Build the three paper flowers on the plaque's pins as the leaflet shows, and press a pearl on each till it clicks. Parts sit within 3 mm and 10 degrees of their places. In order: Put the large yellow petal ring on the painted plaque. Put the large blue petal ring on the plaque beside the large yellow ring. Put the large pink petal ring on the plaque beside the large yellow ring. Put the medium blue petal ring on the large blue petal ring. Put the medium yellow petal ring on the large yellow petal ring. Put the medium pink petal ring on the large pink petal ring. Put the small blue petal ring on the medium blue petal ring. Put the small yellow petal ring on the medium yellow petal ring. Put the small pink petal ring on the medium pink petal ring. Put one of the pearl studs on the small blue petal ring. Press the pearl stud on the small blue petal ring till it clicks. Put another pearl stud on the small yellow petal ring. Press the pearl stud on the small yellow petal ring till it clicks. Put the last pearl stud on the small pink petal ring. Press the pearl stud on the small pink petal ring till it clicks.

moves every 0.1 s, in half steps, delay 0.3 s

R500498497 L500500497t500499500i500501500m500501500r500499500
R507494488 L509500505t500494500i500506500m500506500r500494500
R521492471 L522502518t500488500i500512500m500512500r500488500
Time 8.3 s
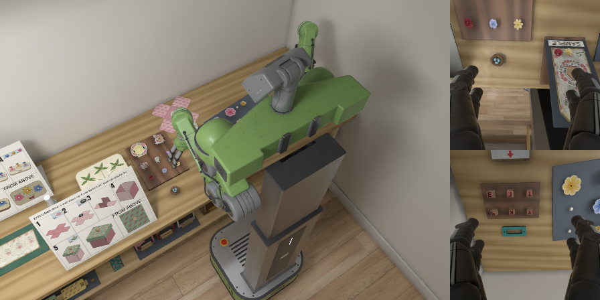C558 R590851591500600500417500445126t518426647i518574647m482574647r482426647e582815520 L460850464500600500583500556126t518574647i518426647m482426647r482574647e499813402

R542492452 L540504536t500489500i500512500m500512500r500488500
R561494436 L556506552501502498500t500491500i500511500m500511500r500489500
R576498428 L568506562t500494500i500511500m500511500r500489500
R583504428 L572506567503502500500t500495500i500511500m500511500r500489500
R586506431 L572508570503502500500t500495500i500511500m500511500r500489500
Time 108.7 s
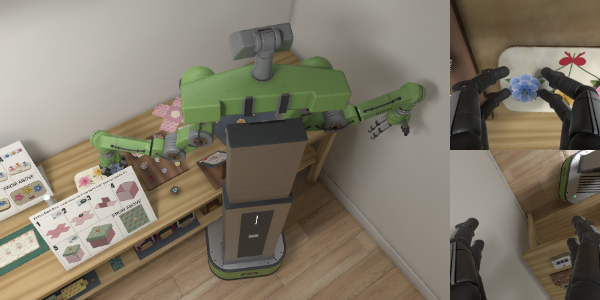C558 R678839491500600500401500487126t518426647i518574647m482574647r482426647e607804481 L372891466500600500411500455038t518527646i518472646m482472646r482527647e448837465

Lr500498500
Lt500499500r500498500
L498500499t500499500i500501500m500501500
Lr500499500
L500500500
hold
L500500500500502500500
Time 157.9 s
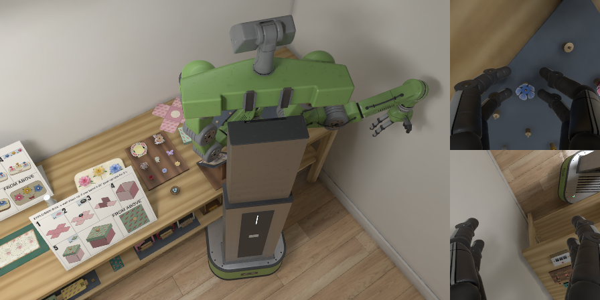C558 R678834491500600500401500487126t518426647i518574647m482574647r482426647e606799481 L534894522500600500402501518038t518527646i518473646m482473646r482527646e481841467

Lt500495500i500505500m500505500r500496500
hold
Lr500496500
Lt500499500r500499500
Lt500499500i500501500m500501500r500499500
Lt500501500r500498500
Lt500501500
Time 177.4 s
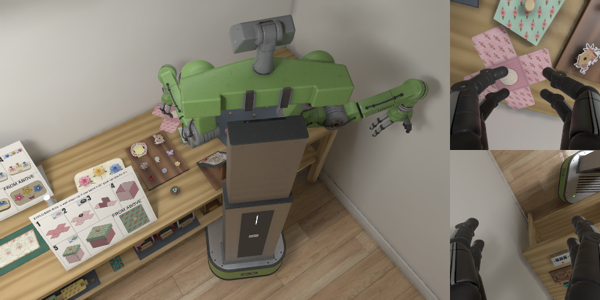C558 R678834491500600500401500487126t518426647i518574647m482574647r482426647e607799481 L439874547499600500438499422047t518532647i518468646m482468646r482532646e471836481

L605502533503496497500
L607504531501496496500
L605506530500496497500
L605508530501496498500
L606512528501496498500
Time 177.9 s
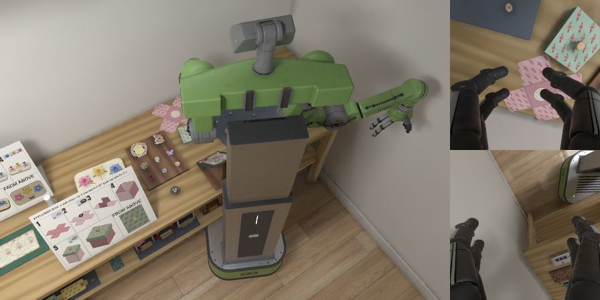C558 R678834491500600500401500487126t518426647i518574647m482574647r482426647e607799481 L467874557499600500441499419047t518532647i518468646m482468646r482532646e476836485

L608514527501496498500
L606516526501496498500
L605518524503496497500
L605522524503496497500
L600528526503496497500
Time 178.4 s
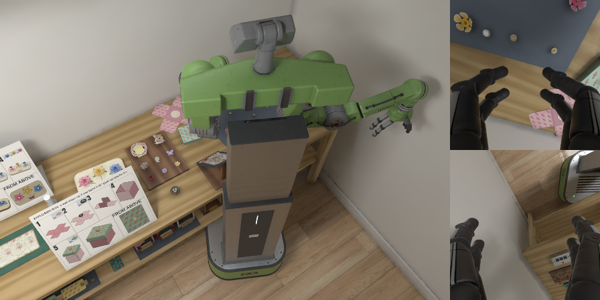C558 R678834491500600500401500487126t518426647i518574647m482574647r482426647e607799481 L496877564498600499444499417047t518532647i518468646m482468646r482532646e484835493

L595532524500496497500
L571534517500496497500
L545532511503498497500
L520520504
hold
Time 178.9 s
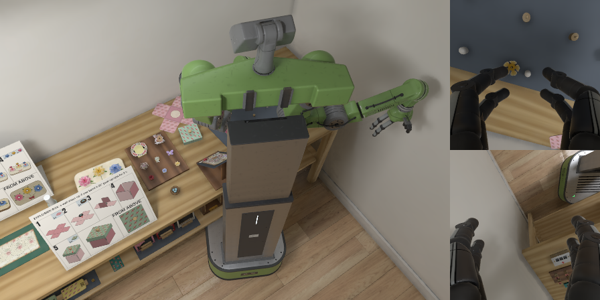C558 R678834491500600500401500487126t518426647i518574647m482574647r482426647e606799481 L522885571499600499447498415048t518532647i518468646m482468646r482532646e494831501

hold
hold
hold
L500500500
L498508499t500495500i500505500m500505500r500495500
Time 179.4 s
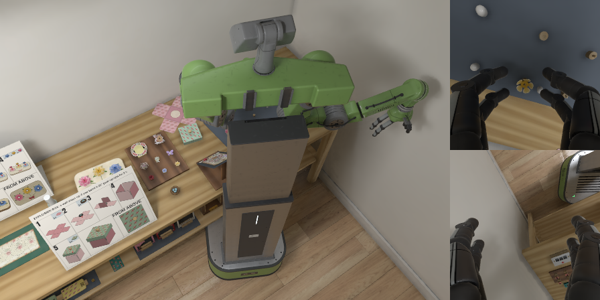C558 R678834491500600500401500487126t518426647i518574647m482574647r482426647e606799481 L527888572500600500448500415048t518532647i518468646m482468646r482532646e495831501

L497520497500502500500
L497526497
L498522499t500499500
L500514497
hold
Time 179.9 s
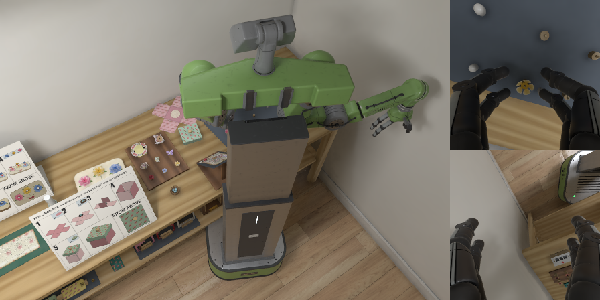C558 R678834491500600500401500487126t518426647i518574647m482574647r482426647e606799481 L526891572500600500447500415040t518528647i518472646m482472646r482528646e495831502

hold
L497498497
hold
hold
L496498499
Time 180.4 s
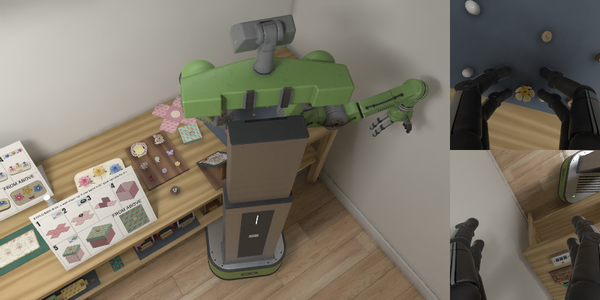C558 R678834491500600500401500487126t518426647i518574647m482574647r482426647e606799481 L527894572500600500447500415038t518527647i518473646m482473646r482527646e495831501

hold
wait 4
L498498496
hold
L497498497
hold
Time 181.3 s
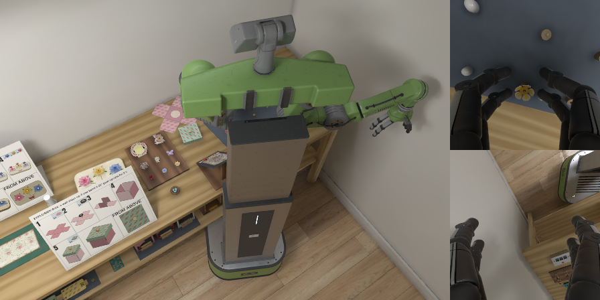C558 R678834491500600500401500487126t518426647i518574647m482574647r482426647e606799481 L526894572500600500447500415038t518527647i518473646m482473646r482527646e495831501

hold
Lt500497500i500502500m500502500r500498500
L501500498t500495500i500504500m500504500r500496500
Li500504500m500504500r500496500
Lt500499500i500501500m500501500r500499500
Lt500499500i500501500m500501500r500498500
Li500502500m500501500
Li500501500
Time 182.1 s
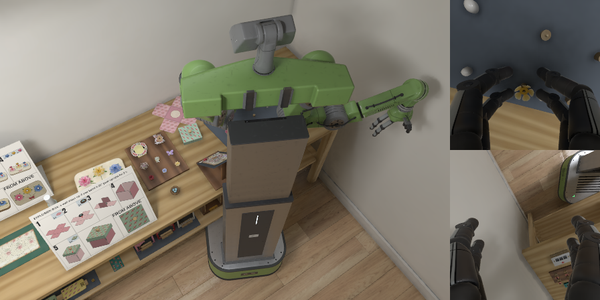C558 R678834491500600500401500487126t518426647i518574647m482574647r482426647e606799481 L526894572500600500447500415030t518523647i518477646m482477646r482524646e495831501

Lt500499500i500501500
Lm500501500r500499500
Li500501500
L498494499
L498490499
L497486497
L497484497
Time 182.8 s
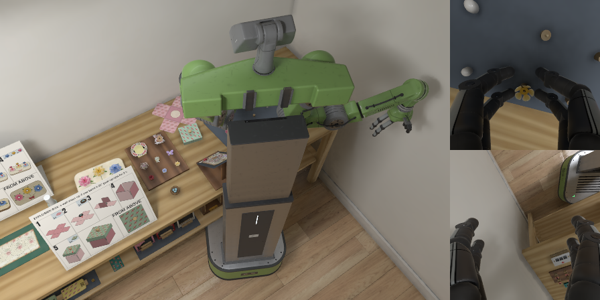C558 R678834491500600500401500487126t518426647i518574647m482574647r482426647e606799481 L526894572500600500447500415027t518521646i518478646m482477646r482523646e495831501

L498480499
L498480499m500502500
L500486497
Lr500499500
Lm500501500
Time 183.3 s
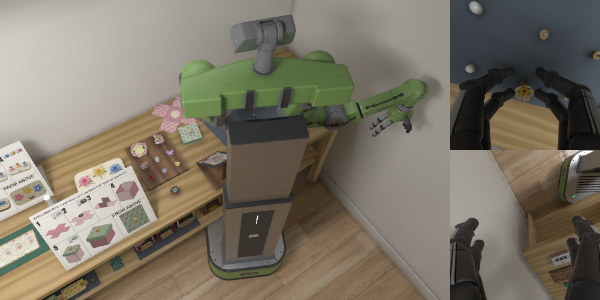C558 R678834491500600500401500487126t518426647i518574647m482574647r482426647e606799481 L526890572500600500447500415027t518521646i518479646m482477646r482523646e495831501

Lr500498500
L496496499
L485482496m500502500
L468466492r500498500
L438460487
L409464482500498500500
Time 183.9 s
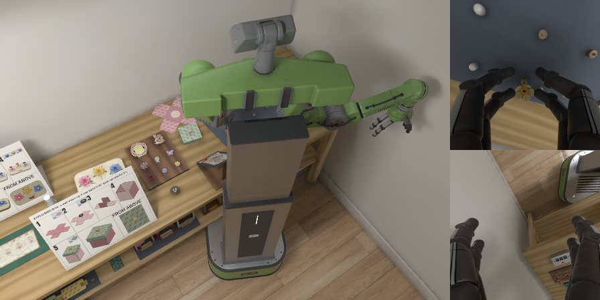C558 R678834491500600500401500487126t518426647i518574647m482574647r482426647e606799481 L525888572500600500447500415027t518521646i518479646m482478647r482522647e494831501

L393474479
L387482477
L387488477499498502500
L387490474
L388492472
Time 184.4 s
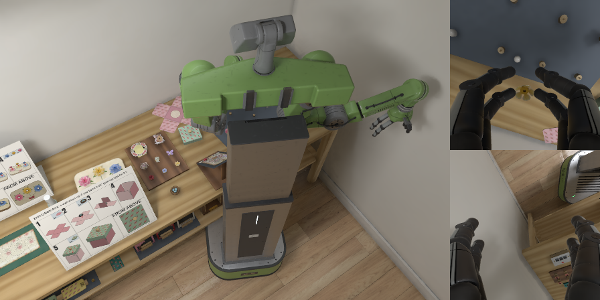C558 R678834491500600500401500487126t518426647i518574647m482574647r482426647e606799481 L503880567501600501448501415027t518521646i518479646m482478647r482522647e485835494

L386494471499498502500
L388498469r500498499
L387498467
L387498464
L388498459499498502500m500502499
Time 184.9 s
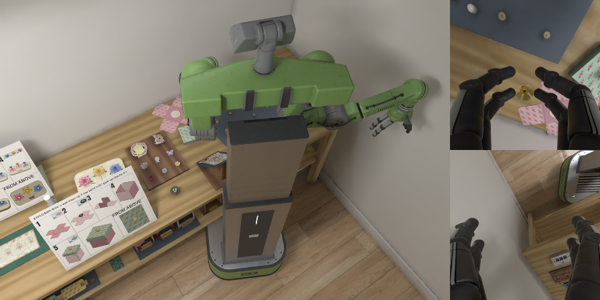C558 R678834491500600500401500487126t518426647i518574647m482574647r482426647e607799481 L474878561501600500449501414027t518521646i518479646m482478647r482522647e477837486

L391500456
L393500453500498503500
L394500449500498503500
L395500445
L399500440499498502500
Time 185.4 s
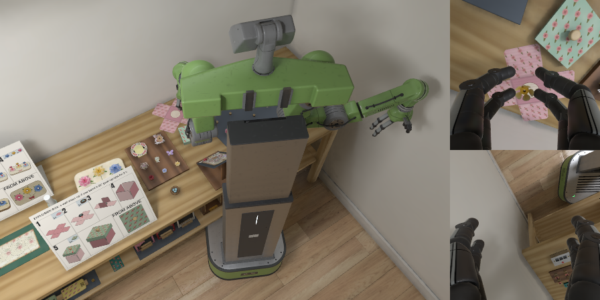C558 R678834491500600500401500487126t518426647i518574647m482574647r482426647e607799481 L446877550501600501450501414027t518521646i518479646m482478647r482522646e471837481

L403500435
L406500432499498502500
L408500429
L411498426
L413498420499498502500
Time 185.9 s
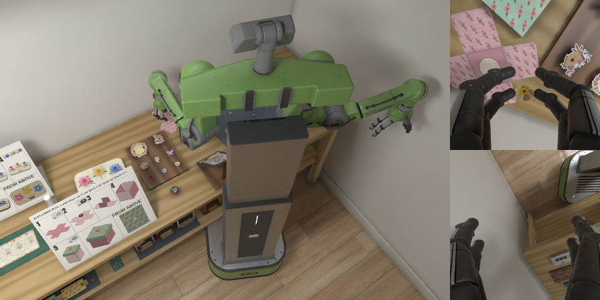C558 R678834491500600500401500487126t518426647i518574647m482574647r482426647e607799481 L420877535501600501451501413027t518521646i518479646m482478647r482522646e466837478

L414500419
L417500418m500503499
L420500415499498502500r500498500
L421500414
L421500414
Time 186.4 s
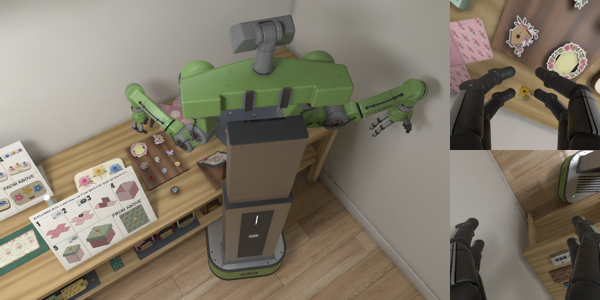C558 R678834491500600500401500487126t518426647i518574647m482574647r482426647e607799481 L397877515501600501452501412027t518521646i518479646m482478647r482522646e460835475

L421502414
L424504413499498502500m500502500
L424504413
L424506413499498502500
L424506413
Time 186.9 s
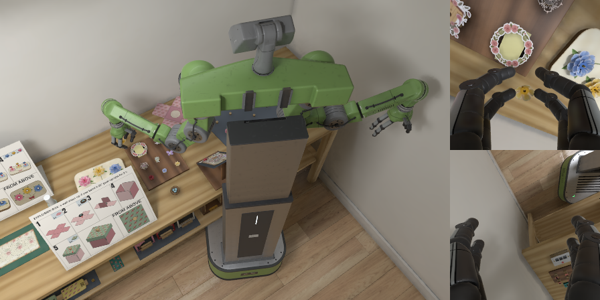C558 R678834491500600500401500487126t518426647i518574647m482574647r482426647e607799481 L377878493501600501453501412027t518521646i518479646m482478646r482522647e449833472

L425510415
L429514420499498502500
L443518437r500497499
L460518457
L481512479
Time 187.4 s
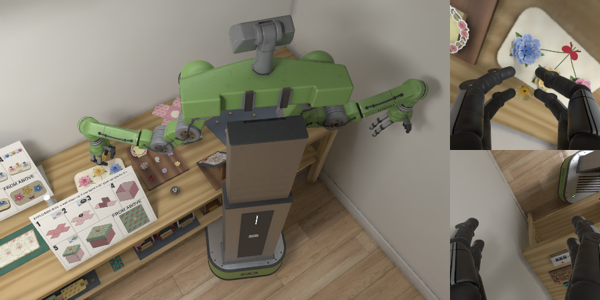C558 R678834491500600500401500487126t518426647i518574647m482574647r482426647e607799481 L357881471501600501454501411027t518521646i518479646m482478647r482522647e433826466

hold
L502500501r500498499
hold
hold
hold
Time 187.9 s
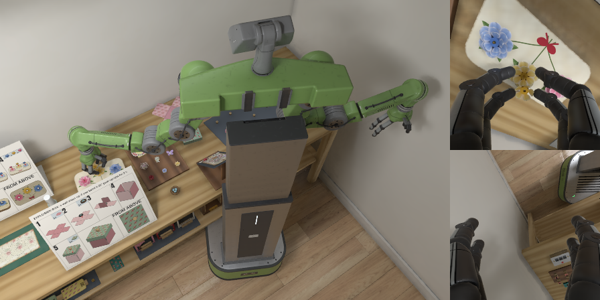C558 R678834491500600500401500487126t518426647i518574647m482574647r482426647e607799481 L352883466500600500455500411027t518521646i518479646m482478647r482521646e428824464

L507506495
L514512493
L514516493
L508514496
L504510498r500499500
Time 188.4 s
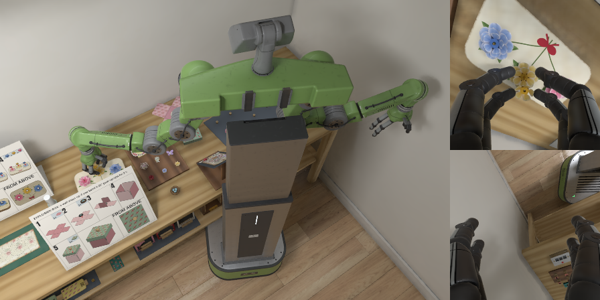C558 R678834491500600500401500487126t518426647i518574647m482574647r482426647e607799481 L353885465500600500455500411027t518521646i518479646m482478647r482521646e430825464

Lm500502499
hold
L501498498
L501498498
hold
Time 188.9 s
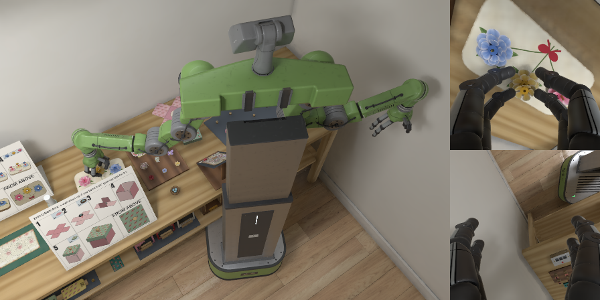C558 R678834491500600500401500487126t518426647i518574647m482574647r482426647e607799481 L354887465500600500455500411027t518521646i518479646m482478647r482522646e431826464

Lr500498500
L503500500
L503502500
hold
L502502501
L502502501
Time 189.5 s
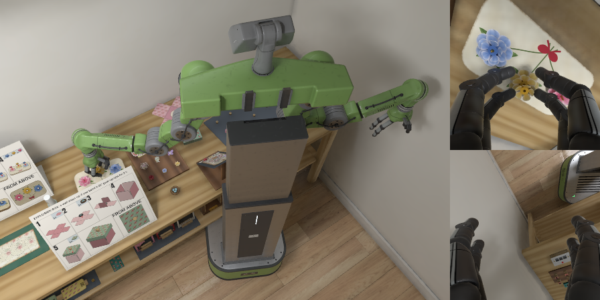C558 R678834491500600500401500487126t518426647i518574647m482574647r482426647e607799481 L354887464500600500455500411027t518521646i518479646m482478646r482522647e431826464

hold
L501502498
hold
hold
hold
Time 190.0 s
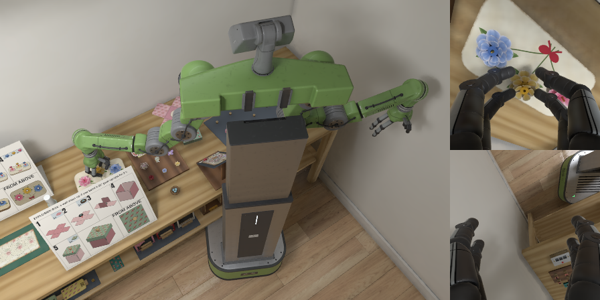C558 R678834491500600500401500487126t518426647i518574647m482574647r482426647e607799481 L355888465500600500455500411027t518521646i518479646m482478646r482522647e431826464

hold
L502500501
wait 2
L502498501
hold
Lm500502500
Lm500500501r500500499
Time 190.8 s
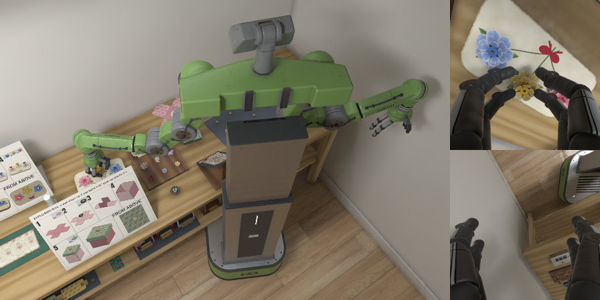C558 R678834491500600500401500487126t518426647i518574647m482574647r482426647e607799481 L355888465500600500455500411027t518521646i518479646m482478646r482522647e431826464

Lt500503500i500497500m500496500r500503500
Lt500509500i500491500m500490500r500509500
Lt500510500i500490500m500489500r500511500
L501500498
hold
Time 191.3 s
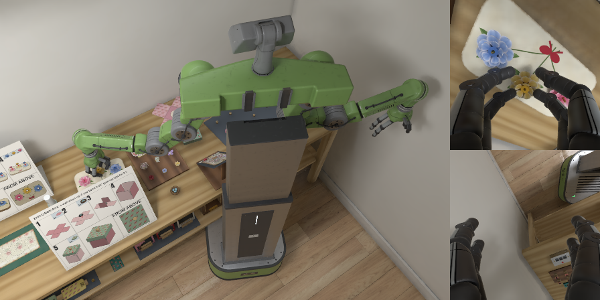C558 R678834491500600500401500487126t518426647i518574647m482574647r482426647e607799481 L355888465500600500455500411030t518523647i518477646m482478646r482522646e431826464

hold
L500498500
L500488500
L502478501
L503482500
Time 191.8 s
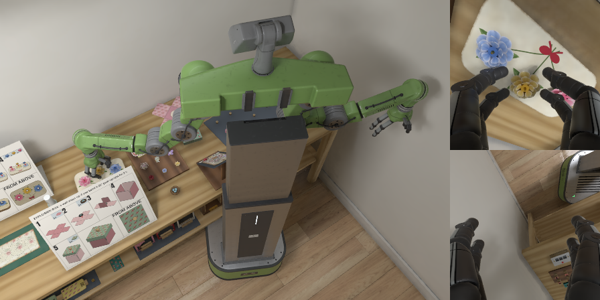C558 R678834491500600500401500487126t518426647i518574647m482574647r482426647e607799481 L355888465500600500455500411047t518532647i518468646m482468647r482532646e431826464

hold
hold
hold
L498508499500502500500t500497500i500502500m500503500r500498500
L500514497500506500500t500495500i500505500m500505500r500495500
L500518497502508501500
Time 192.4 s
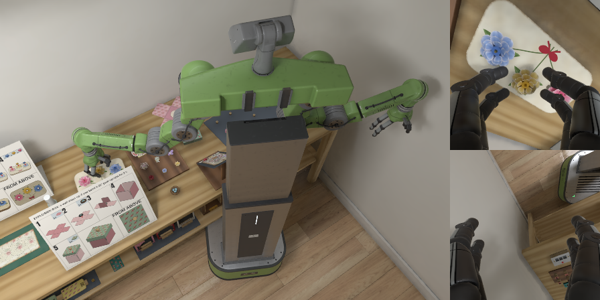C558 R678834491500600500401500487126t518426647i518574647m482574647r482426647e607799481 L355885465500600500455500411047t518532647i518468646m482468647r482532646e432826464

L500516497502506501500t500496500i500505500m500504500r500496500
L500510497500504500500t500499500i500501500r500499500
Lt500499500i500501500m500502500r500499500
Lt500499500i500501500r500499500
hold
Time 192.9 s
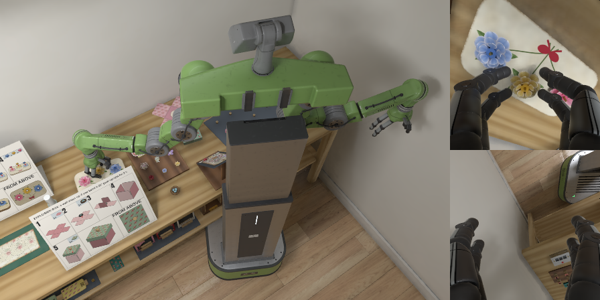C558 R678834491500600500401500487126t518426647i518574647m482574647r482426647e607799481 L355889464500600501450501413037t518526646i518474646m482473647r482527646e431826464

Lt500498500i500502500m500502500r500498500
L503500500t500495500i500504500m500505500r500496500
L504500501499500502500i500504500r500496500
Li500504500r500496500
L501498498i500501500r500499500
Lt500499500i500501500m500502500r500499500
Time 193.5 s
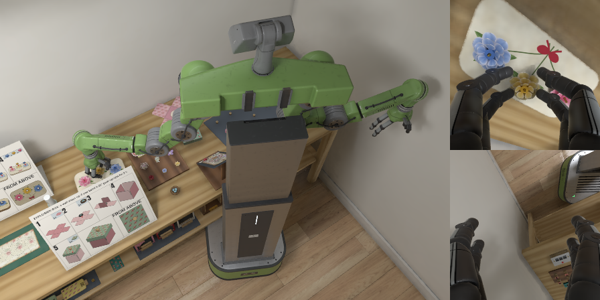C558 R678834491500600500401500487126t518426647i518574647m482574647r482426647e607799481 L355889464500600500450500413029t518521646i518477646m482478647r482524646e432827464

Lm500501500
Li500501500m500501500r500499500
Lm500499500r500498500
Lt500501500
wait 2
L500500500500502500500
L501500498500510500500
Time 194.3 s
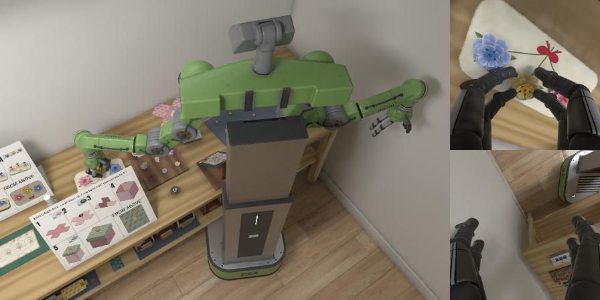C558 R678834491500600500401500487126t518426647i518574647m482574647r482426647e607799481 L355889464500600500450500413025t518520646i518480646m482479647r482521646e432827464

L500500497500520500500
L498500496500526500500
L498498496500528500500m500501500
L498500496500528500500
L498500496500528500500
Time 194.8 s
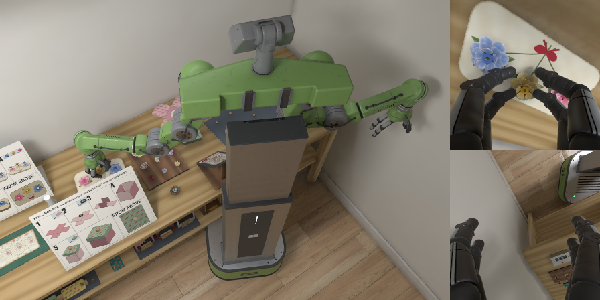C558 R678834491500600500401500487126t518426647i518574647m482574647r482426647e607799481 L355889464500600500440500420025t518521646i518480646m482479647r482521646e432826464

L498500496500528500500
L498500496500526500500
L497500497500526500500
L497498497500526500500
L497498497500516500500
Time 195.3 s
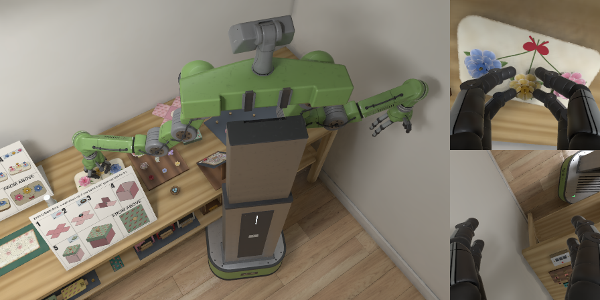C558 R678834491500600500401500487126t518426647i518574647m482574647r482426647e607799481 L354889463500600500422500438025t518521646i518480646m482480647r482520646e431826463

L498500499500506500500r500500501
hold
hold
Lt500503500i500497500m500497500r500503500
Lt500504500i500495500m500494500r500505499
